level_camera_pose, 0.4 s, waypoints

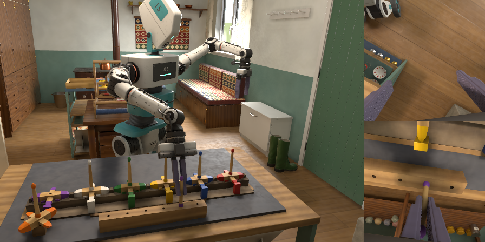R 15 513 807, 13 87 -48, 97 0 26, 10. L 396 371 1726, 0 100 0, 58 0 81, 128. Base. Camera 630, 1 31 95, 100 -3 0
R504628452513587452597500526010 L599593681500600500558500581128 B500500500

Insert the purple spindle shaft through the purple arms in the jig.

R504616452513586451597500526000
